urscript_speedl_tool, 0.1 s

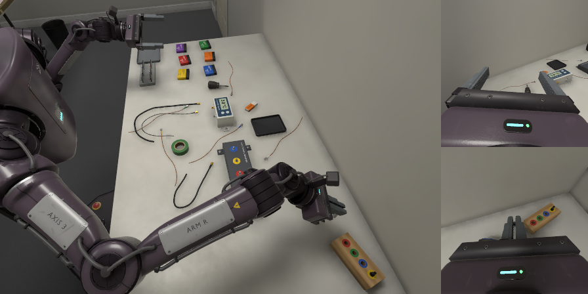R 281 588 259, 81 58 -6, -7 0 -100, 5. L -237 441 901, 100 7 5, 2 40 -92, 110. Base. Camera 709, -2 78 62, 100 3 0

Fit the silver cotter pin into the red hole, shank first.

speedl(in_tool([0.001, 0.021, 0.011, 0.00, 0.00, 0.00]), a=5) # right
rq_move(255) # right
speedl(in_tool([0.000, 0.000, 0.000, 0.00, 0.00, 0.00]), a=5) # left
rq_move(0) # left
set_base([0.000, 0.000, 0.00])
